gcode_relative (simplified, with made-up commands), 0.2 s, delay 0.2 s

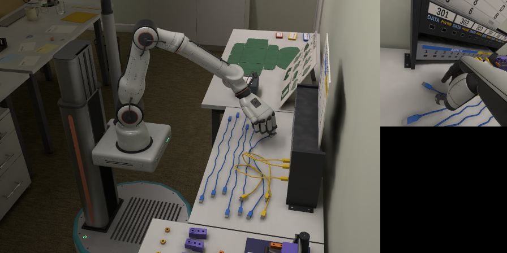R 643 122 48, 14 16 -98, 79 -61 2, 26, tips 21 34 176, 22 99 178, 8 62 106, -14 57 94, -30 55 85. Base. Camera 745 -1514 1144, -22 81 -55, 97 24 -3

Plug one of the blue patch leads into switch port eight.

G91 G1 X3.4 Y4.8 Z2.4 A-2.2 B1.4 C-2.0 S26.6
